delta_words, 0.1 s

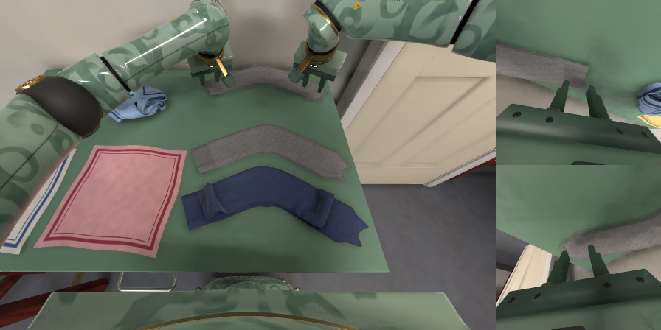R 192 363 482, 20 93 30, -84 1 54, 37. L -115 364 509, -19 88 43, -92 0 -40, 34. Base. Head 0 60. Camera 1189, 0 87 50, 100 0 0

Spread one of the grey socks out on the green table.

R down 4 away 6 tipaway 1 L down 3 away 6 tipaway 1 cw 1 B500500500
